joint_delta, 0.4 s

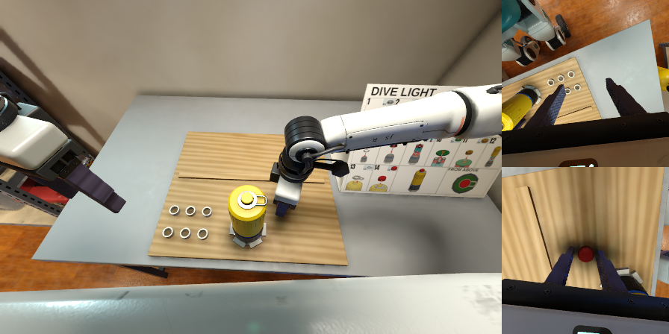R joints 88 31 -108 116 -101 74 17, 364 -99 828, 1 0 -100, -93 36 0, 47. L joints 106 71 -85 136 -72 100 -132, 300 264 1024, 1 0 -100, 31 95 0, 85. Torso joints 366. Base. Head -2 55. Camera 142 -3 1324, 57 -2 -82, -4 -100 0

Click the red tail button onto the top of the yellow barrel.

R500500500500500500500472 B500500500 E501500
